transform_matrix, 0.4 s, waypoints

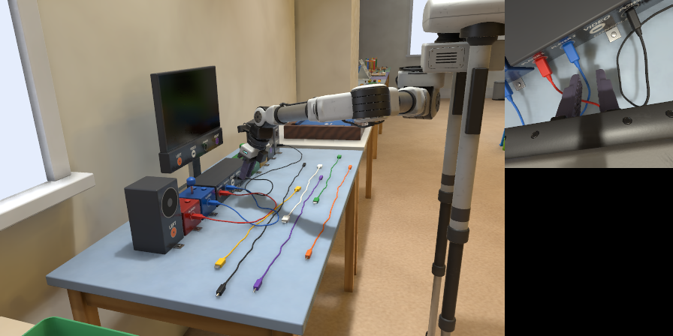R 781 159 91, 42 -10 -90, -24 -97 -1, 21. Base. Camera 301 1341 500, 34 -89 -29, -94 -34 -6
matrix: 0.876 -0.243 0.416 0.781 -0.222 -0.970 -0.099 0.159 0.428 -0.006 -0.904 0.091; gripper: 0.021
base: 0.000 0.000 0.000

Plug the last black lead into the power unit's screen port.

matrix: 0.686 -0.650 0.326 0.739 -0.591 -0.760 -0.271 0.017 0.424 -0.007 -0.905 0.094
